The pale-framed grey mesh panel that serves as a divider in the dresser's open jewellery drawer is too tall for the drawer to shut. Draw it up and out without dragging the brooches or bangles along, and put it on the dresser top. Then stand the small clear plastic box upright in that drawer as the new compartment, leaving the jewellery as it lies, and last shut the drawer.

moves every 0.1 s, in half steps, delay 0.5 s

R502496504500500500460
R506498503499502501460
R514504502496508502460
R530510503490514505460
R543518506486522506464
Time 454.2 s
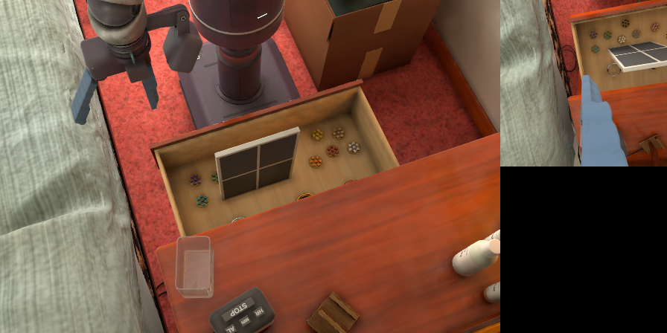C567 R452718373500600500595500532116e469638428

R554522505485528508500
R558524504482530508500
R560526505481530510500
R560526505479532508500
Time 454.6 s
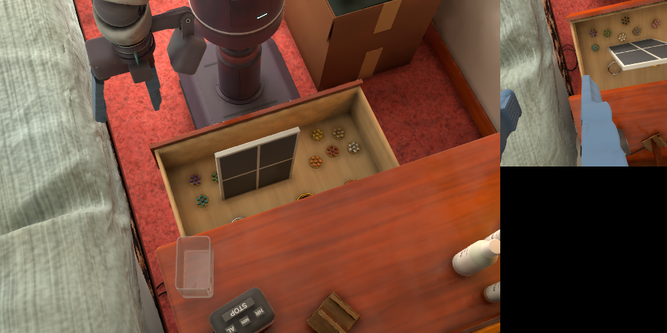C567 R455720372498600497596503527066e472636431

R560528505481532507500
R558526507481532507500
R557526508482532508500
R557526508482530508500
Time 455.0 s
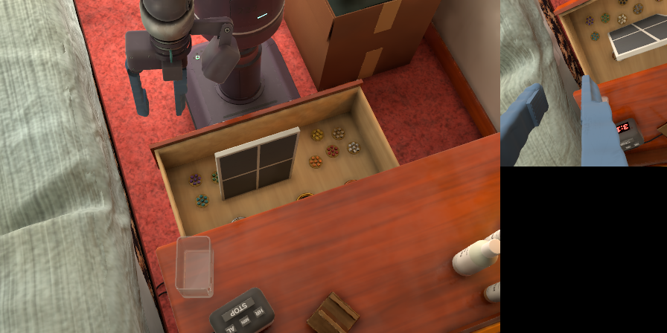C567 R465725373491599488599510508049e479632437

R557528505481530507500
R556526507481530507500
R554526505482530508500
R557524505482532508500
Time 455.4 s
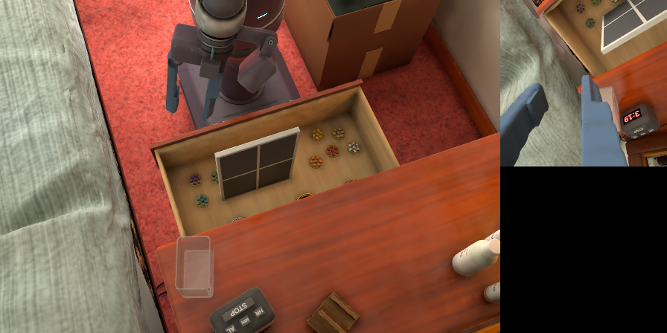C567 R479732373478595477596517479049e500632445

R557524505482530508500
R555524504482530508500
R553524504483530507500
R556528507483532507500
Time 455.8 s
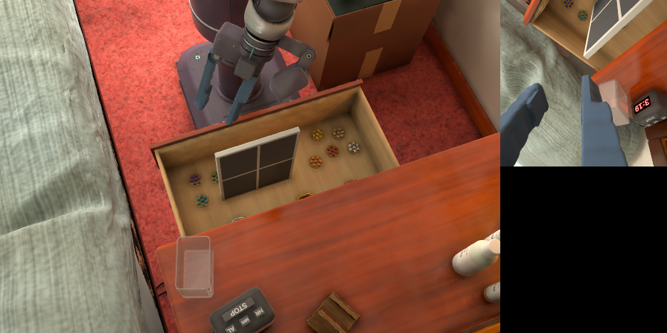C567 R490738374468590471589518458049e516636448

R556528507481532507500
R556528507482530508500
R556526507483530507500e536552478
R554528505483532507500e528542463
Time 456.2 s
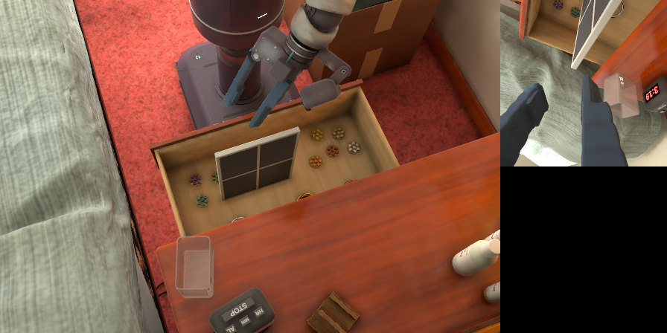C567 R504745375453582468573516434049e541651451

R553524504483530507500e527540455
R548524506483528507500e524548455
R537518506488524505500e515542462
R524510503492516503500e511530467
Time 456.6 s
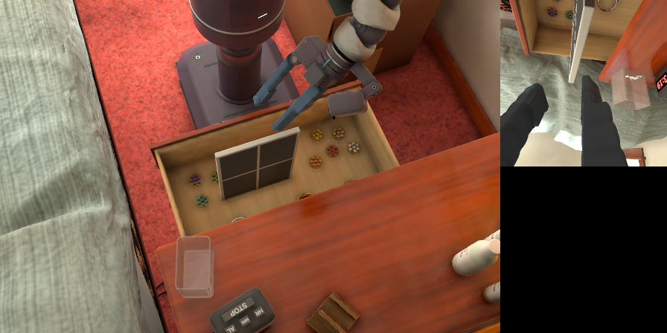C567 R515751376442575469557511419049e551662452

R511504499496510502500
R503500500497504500500
hold
hold
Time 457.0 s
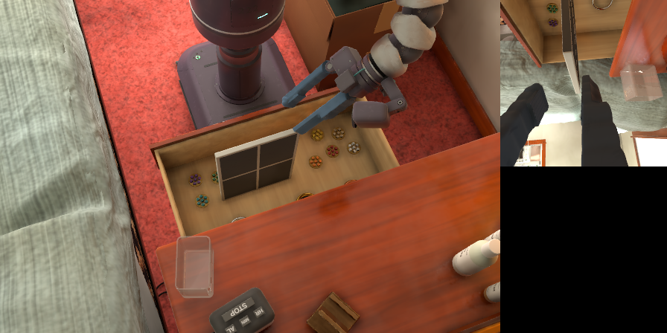C567 R528757378431568475536502407049e559674443

hold
R499498501
hold
R497496503
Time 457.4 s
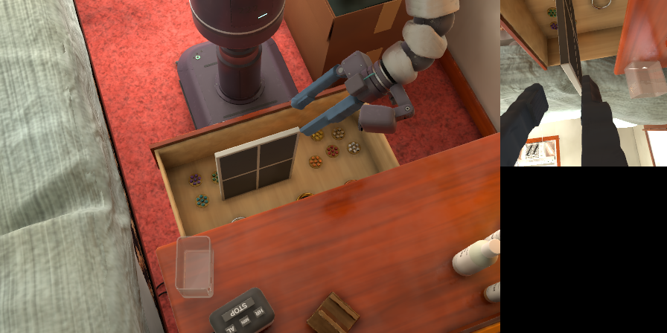C567 R529758377429567476532500405049e560677440

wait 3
R496512502
R493530502
R489556503
R486574504
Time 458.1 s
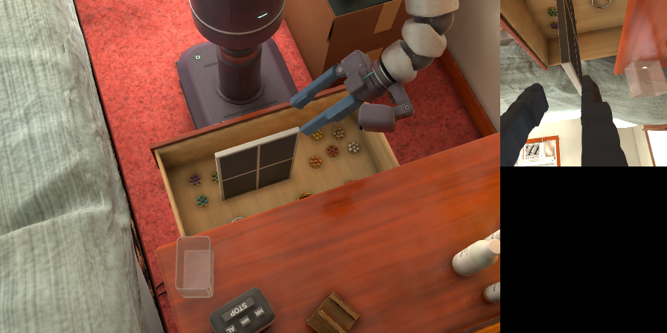C567 R529758378430567476532500405049e560676440

R485578505
R486574506
R489558506e509528490
R492540506e511516494
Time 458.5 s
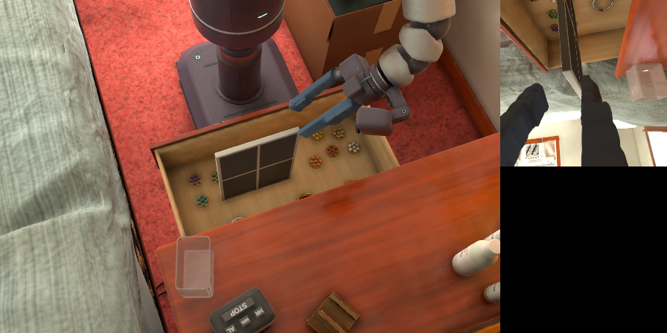C567 R528763378429567476532500405049e560679440

R491526510
R492520506
R496510504
hold
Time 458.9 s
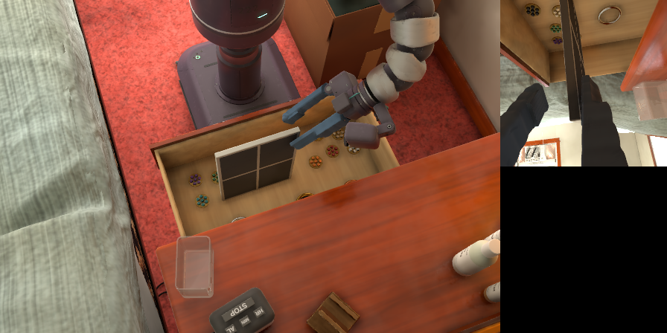C567 R525780379429566476532500405049e559689437

hold
R497498503500500500460
R499498501500500500460
R499498501500500500460
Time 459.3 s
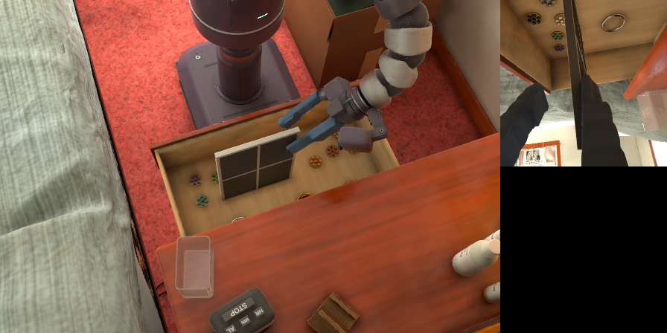C567 R524787380430567476532500405049e561693436

hold
hold
R499496501500500500495
hold
hold
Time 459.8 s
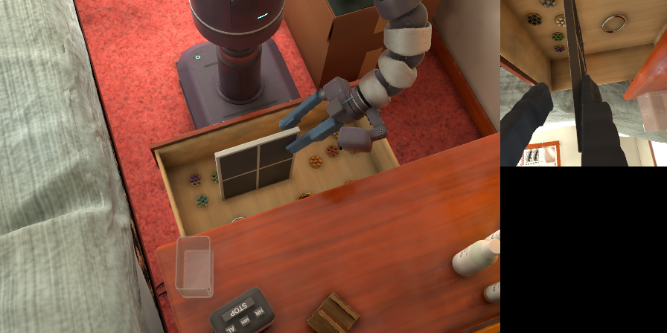C567 R524787380430567476532500405034e561693436

hold
hold
R499482501
R499462501
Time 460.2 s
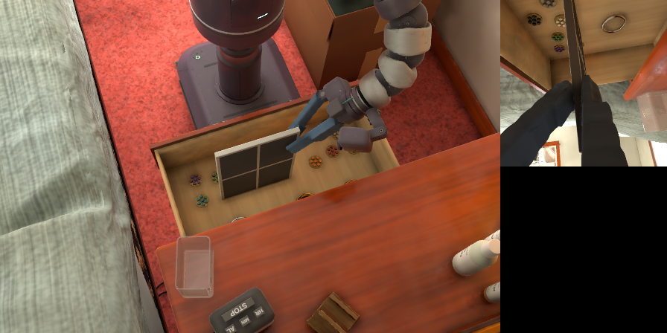C567 R524787380430567476532500405011e561693436

R499434501501500501500
R499410501502498504500
R497402503506492511500
R497406506508484518500
R499428504511478523500
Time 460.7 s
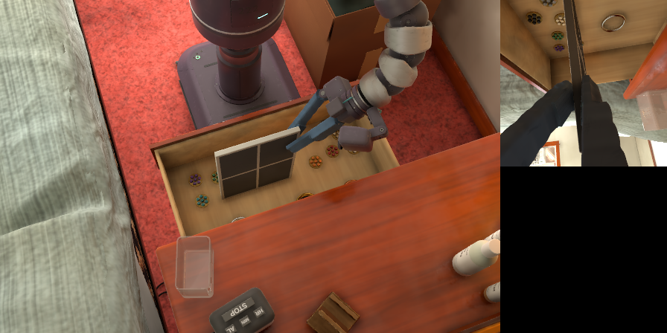C567 R524784380430567476532500405011e561690437

R499454507514476526500
R500466506514476526500
R499466507513476525500
R497466506514476523500
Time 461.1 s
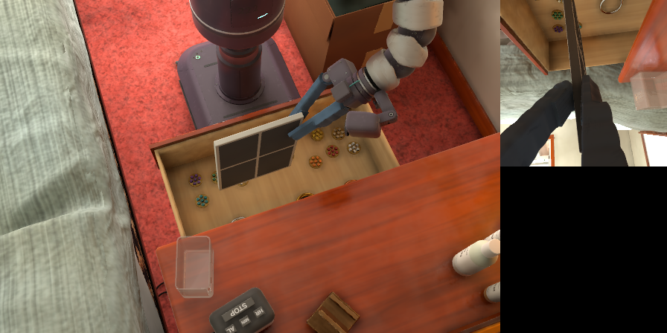C567 R524764380428564474539506408011e563678444

R500468506514476523500e523500531
R500470506514476523500e523500531
R502472507514476526500e522506536
R502474504513476525500e518510537
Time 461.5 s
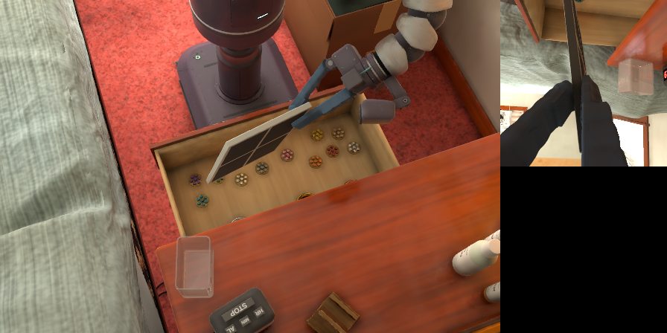C567 R524757381423554467551521416011e566678449

R500476503514476523500
R501478501516476525500e515502535
R506482500514476523500e515502532
R504486498514476523500
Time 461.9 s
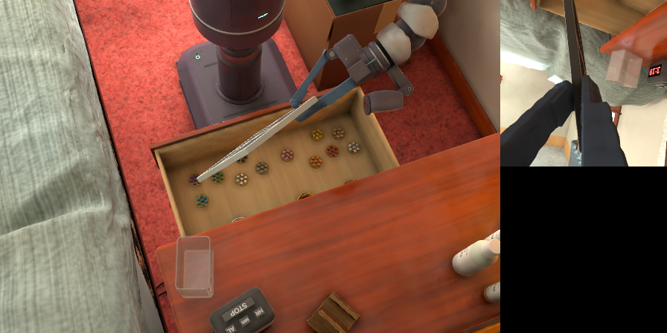C567 R524750382421543456560542432011e572679459

R504484496514476523500
R505490494514476523500
R505492491514476523500
R507496490514476523500e507508522
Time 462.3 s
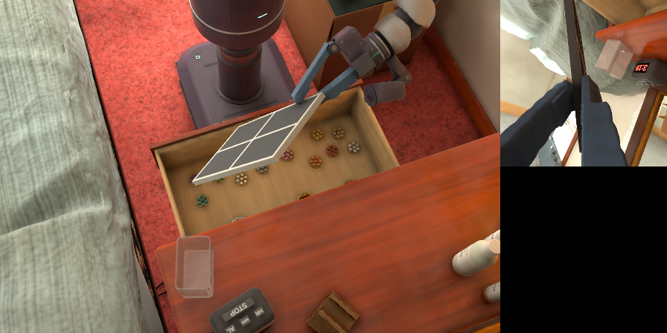C567 R525746382423534446562560449011e575680467

R505500491514476523500
R507502490514476523500
R509504487514476523500
R508508485514476523500
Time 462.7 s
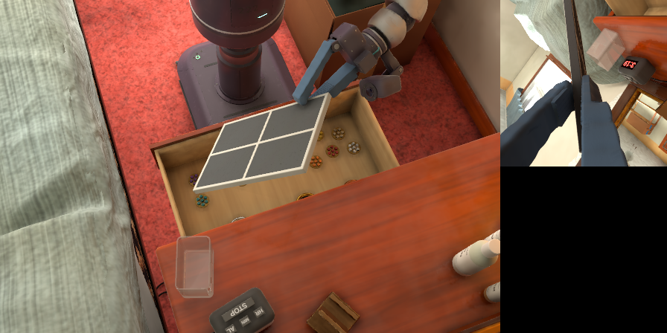C567 R527745381429527435558575468011e576683474

R512512484514476523500
R510512482514476523500
R509514481515476522500
R508516483515476522500
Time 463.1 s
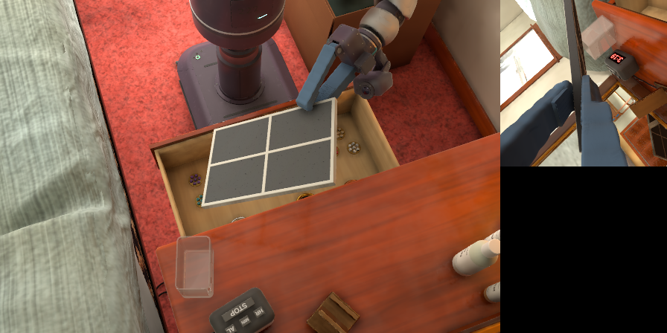C567 R529746378437522425547587487011e577687479

R510516482513476522500
R510514482513476522500
R510516482515476522500
R510516482514476523500
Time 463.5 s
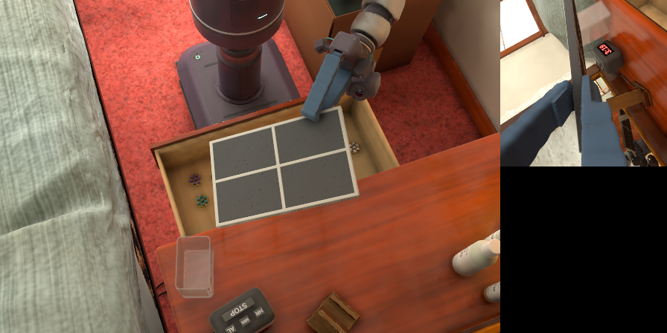C567 R531749374447521418534594502011e576692482

R513518482514474523500
R510518482514476523500
R509518484514476523500
R513528479514478520500
